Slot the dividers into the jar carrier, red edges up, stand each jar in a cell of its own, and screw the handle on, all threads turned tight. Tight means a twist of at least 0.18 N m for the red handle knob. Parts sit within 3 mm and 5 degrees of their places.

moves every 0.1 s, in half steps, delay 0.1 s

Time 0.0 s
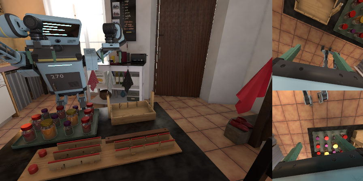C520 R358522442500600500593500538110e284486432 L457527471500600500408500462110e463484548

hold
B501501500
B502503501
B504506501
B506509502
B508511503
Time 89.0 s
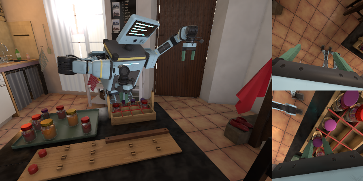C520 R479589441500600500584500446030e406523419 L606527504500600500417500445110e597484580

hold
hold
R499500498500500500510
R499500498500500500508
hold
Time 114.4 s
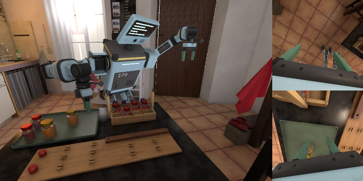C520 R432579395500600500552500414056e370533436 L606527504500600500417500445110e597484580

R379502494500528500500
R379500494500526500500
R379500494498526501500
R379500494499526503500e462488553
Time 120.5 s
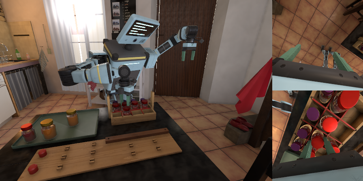C520 R482587428500600500584500446039e405538420 L606527504500600500417500445110e597484580

hold
R500500500500500500500
hold
hold
hold
R500498500
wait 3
R500498500500500500510
R500500500500500500508
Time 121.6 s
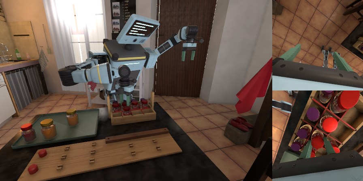C520 R482587428500600500584500446039e406538420 L606527504500600500417500445110e597484580

hold
hold
hold
R500488500
R499470498
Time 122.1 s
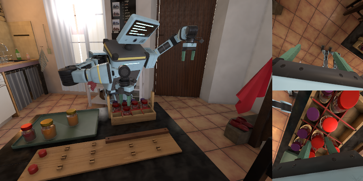C520 R482587428500600500584500446047e406538420 L606527504500600500417500445110e597484580

R491448480500506500500
R480430450500516500509
R471442423501530502500
R460476404501542502500
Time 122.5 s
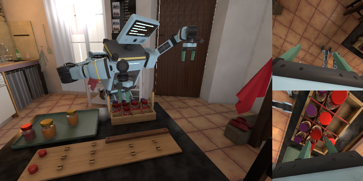C520 R480576423500600500581500441047e404534420 L606527504500600500417500445110e597484580

R441498400500550500500
R419506415498550501500
R401510437498548501500e429494527
R388510458498542501500
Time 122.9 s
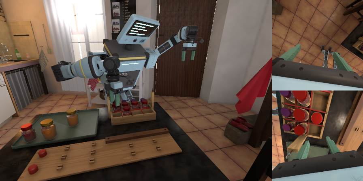C520 R468573402500600501556501417056e395533422 L606527503500600500417500445110e597484580

R382508467498542501500
R382508467498548501500
R385506463500550500500
R383508462500550500500
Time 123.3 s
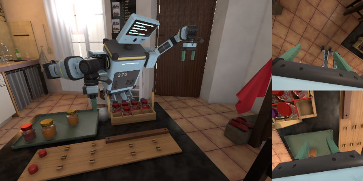C520 R443575394500600500524500403056e377532431 L606527504500600500417500445110e597483580

R385508463498546501500
R385508463498546501500
R385506463498546501500
R385508463500544500500
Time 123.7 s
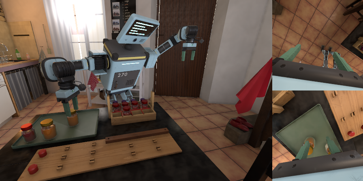C520 R417577385500600500488500401056e365531441 L606527504500600500417500445110e597483580

R383508462500544500500
R386508462499546503500
R387506464499546503500
R390506464498544501500
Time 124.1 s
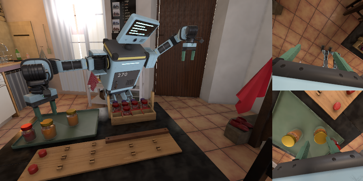C520 R392579376500600500454501411056e360530446 L606527504500600500417500445110e597483580

R410514472498534501500
R447522483499520503500
R477520492499510503500
hold
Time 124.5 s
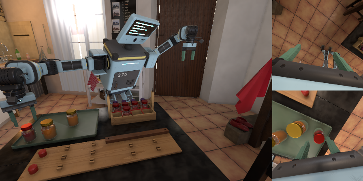C520 R373582370500600500433500426056e360530445 L606526504500600500417500445110e597483580

hold
hold
R500502500
R502510499
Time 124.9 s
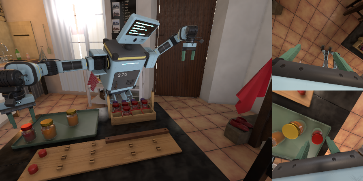C520 R372583370499600500432500427056e360530445 L606527504500600500417500445110e597483580

R502520499
R502524499
R503522501499500498460
R501512502499500498460
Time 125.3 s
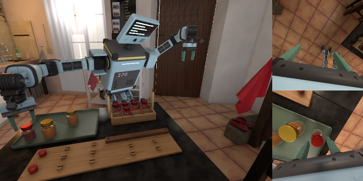C520 R373587369500600500432500426056e360531445 L606527504500600500417500445110e597483580

R500504500500500500460
R500500500500500500461
R500496500
R500476500
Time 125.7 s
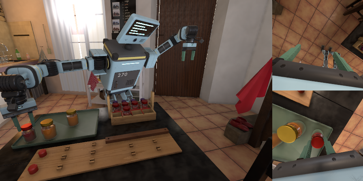C520 R373588370500600500432500426039e360531445 L606527504500600500417500445110e597483580

R502448499
R503416501
R508394502502498499500
R531392510
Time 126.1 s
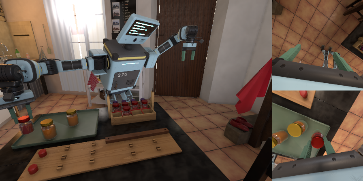C520 R373574370500600500432500426039e360530445 L606527504500600501417500445110e597483580

R556406522500494500500
R583444532500478500500
R605482539500464500500
R613506543502462499500
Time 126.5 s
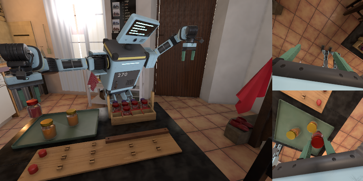C520 R387558375500600499441499419039e362528444 L606527504500600501417500445110e597483580

R614514542502464499500
R616518544502466499500
R617518546502468499500e522502475
R617518546502468499500
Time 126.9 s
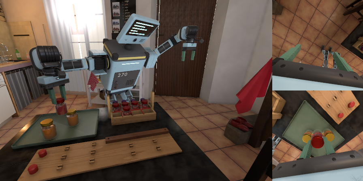C520 R411561385500600500465499407039e364529442 L606527503500600501417500445110e597483580

R616518544502468499500
R614520545502468499500
R617518546499468498500
R614516545499468498500
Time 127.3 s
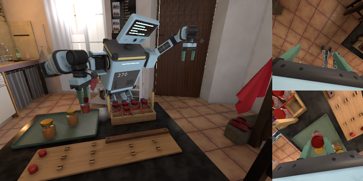C520 R436565395500600500488500401039e372531435 L606527503500600501417500445110e597483580

R614516545500468500500e568510458
R610516543500470500500e576508459
R604514542502472499500e577510464
R583512535502476499500
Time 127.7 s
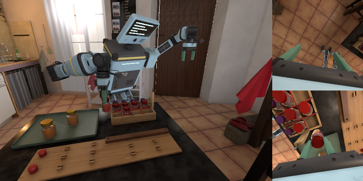C520 R461569405500600499512499401039e387534426 L606526503500600500417500445110e597483580

R556508522500484500500
R527502511500492500500
hold
hold
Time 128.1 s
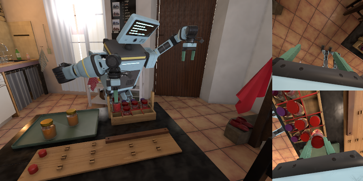C520 R471571410500600500522500402039e398535422 L606527503500600501417500445110e597483580

hold
R500514500
R501532497
R499548498
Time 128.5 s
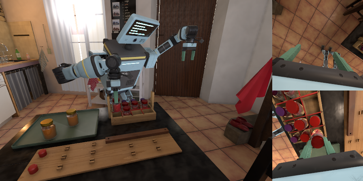C520 R471573410500600500522500402039e398536422 L606527504500600500417500445110e597483580

R500554500
R500550500
R500540500
R498528501
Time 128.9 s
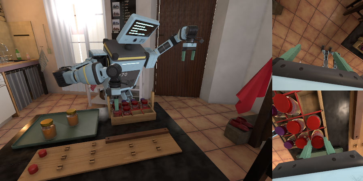C520 R471584409500600500522500402039e396540422 L606527503500600500417500445110e597483580

R498518501
R500508500
hold
hold
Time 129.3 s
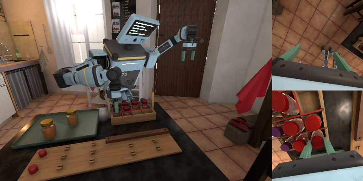C520 R471587409500600500522500402039e396542423 L606526504500600500417500445110e597483580

R500500500
hold
hold
hold
R500498500
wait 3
R500498500500500500510
R500500500500500500508
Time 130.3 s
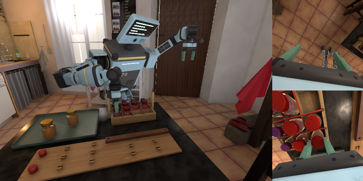C520 R471587409500600500522500402039e396542423 L606527504500600500417500445110e597483580

hold
R500488500
R500468500
R487452485500502500500
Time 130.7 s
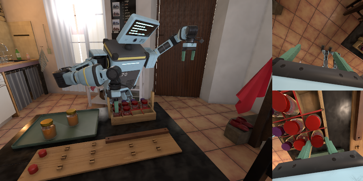C520 R471585409500600500522500402047e396541423 L606527503500600500417500445110e597483580

R463446460500504500517
R433460452500508500500
R405484461500510500500
R385502478500510500500
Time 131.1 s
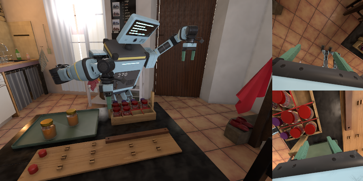C520 R461575402500600500518500402064e391537424 L606527504500600500417500445110e597483580

R379504494500510500500
R379504504500510500500
R381504504500508500500
R381504504500508500500
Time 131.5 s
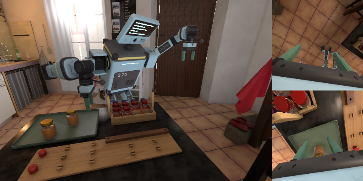C520 R434576400500600500510500401064e371534436 L606527504500600500417500445110e597483580

R384504505502510499500
R406510504500508500500
R441520502500504500500
R472520502501502502500
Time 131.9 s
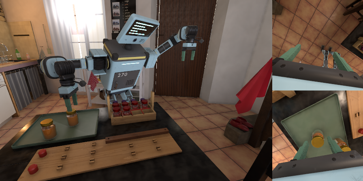C520 R412578401501600500505500400064e356528451 L606526504500600500417500445110e597483580

R490510500
hold
hold
R500502500
R498510501
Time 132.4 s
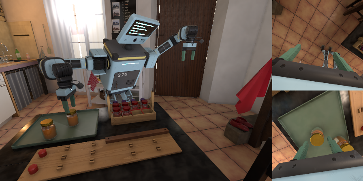C520 R410580401500600500504500400064e354527453 L606527504500600500417500445110e597483580

R498520504
R499524503
R498522501500500500460
R498514501499500498460
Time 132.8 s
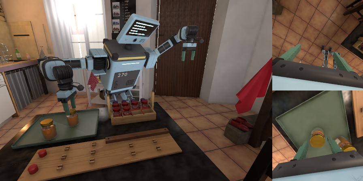C520 R410584401500600500504500400064e354527454 L606527504500600500417500445110e597483580

R498504501500500500460
R500502500500500500490
R500498500500500500490
R500478500500500500490
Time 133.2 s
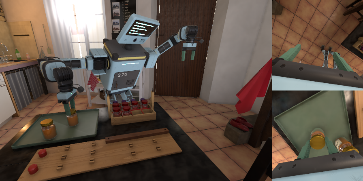C520 R410585401500600500504500400047e354527454 L606527504500600500417500445110e597483580

R503450501
R514416500
R534398500500498500500
R567412502500486500500
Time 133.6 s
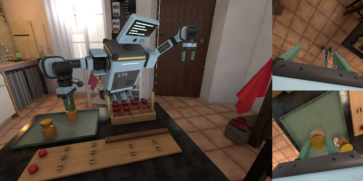C520 R411575401500600500504500400047e354527453 L606526503500600500417500445110e597483580

R597440503500472500500e559516430 Le500500500
R615470505500466500500e570512425
R624488507499468498500e582514426
R624498507500470500500e592516429
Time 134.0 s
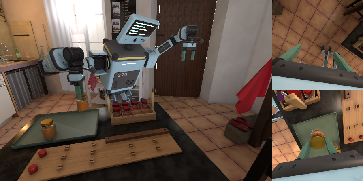C520 R429562402500600500521500402047e366530440 L606527503500600501417500445110e597483580

R622498508500470500500e595510437
R623498512499470498500e596494446
R621498516499468498500e593480455
R620496522500468500500e598472462
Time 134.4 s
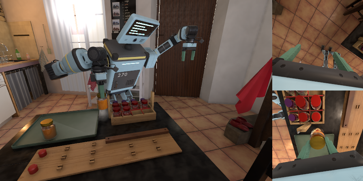C520 R456562405500600500543500410047e387531426 L606527503500600501417500445110e597483580

R620496526500470500500e596466470
R621496528499470498500e601474477
R618498530499470498500
R619500532500468500500e608484491
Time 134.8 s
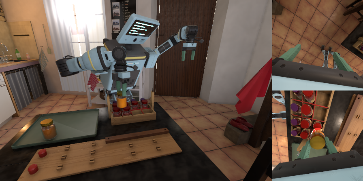C520 R483561410500600500563500422047e409525419 L606526503500600501417500445110e597483580

R615498530500470500500e609474500
R613500529499470498500e602480507
R599508527499472498500
R565524516499482498500
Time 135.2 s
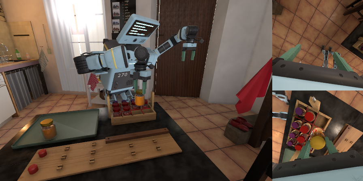C520 R508562417500600500580500439047e433522419 L606527504500600501417500445110e597483580

R529536507
R508524502502500499500
R500508500
hold
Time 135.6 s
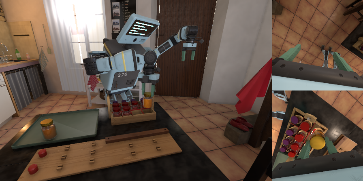C520 R517567419500600500584500446047e441524420 L606527503500600501417500445110e597483580

hold
R499512503
R499530503
R499546503
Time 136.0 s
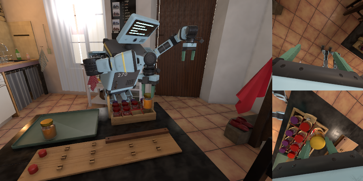C520 R517570420500600500584500446047e441525420 L606527504500600500417500445110e597483580

R500554500
R500550500
R498540501
R500528500
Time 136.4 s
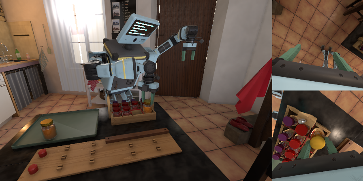C520 R518581420500600500584500446047e441530420 L606527503500600500417500445110e597483580

R498520501
hold
R500502500
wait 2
R500498500
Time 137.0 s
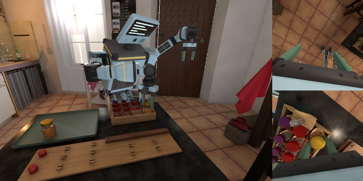C520 R517584420500600500584500446047e440533420 L606527504500600500417500445110e597483580

hold
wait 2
R500500500500500500510
R500500500500500500508
hold
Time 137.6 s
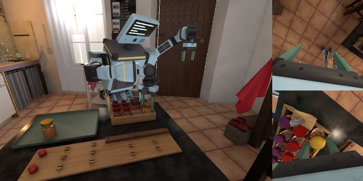C520 R517584420500600500584500446057e440533420 L606527504500600500417500445110e597483580

hold
R500492500
R497470499
R479456490500504500500
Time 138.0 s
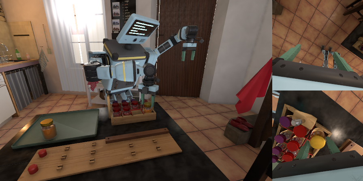C520 R517583420500600500584500446055e440532420 L606527504500600500417500445110e597483580

R438464470500514500500
R404482452500522500509
R386496445500526500500
R384502444500526500500
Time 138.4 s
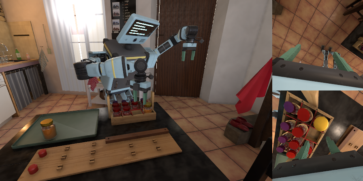C520 R502576412501600500577499436063e429529418 L606527504500600500417500445110e597483580

R386504448501526502500
R383504447501528502500
R385504446500526500500e407496521
R382504446500526500500e409494527
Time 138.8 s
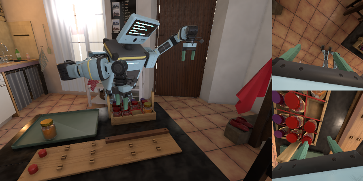C520 R477577400500600500562500422064e405531419 L606527504500600500417500445110e597483580

R378504453500528500500e412496532
R376506462501528502500
R377504466501526502500
R376504469500526500500
